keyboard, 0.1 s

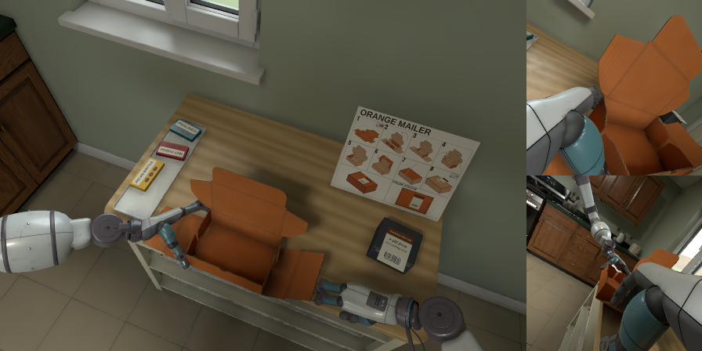R 225 900 231, -34 93 17, -82 -38 42, 56, tips 22 20 153, 30 96 154, 5 97 154. L -124 956 421, 82 38 -43, -44 -6 -90, 119, tips 2 14 149, 29 -160 130, 6 -161 131. Base. Camera 1823, 5 82 57, 100 -6 0

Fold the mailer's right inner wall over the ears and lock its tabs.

L> r1
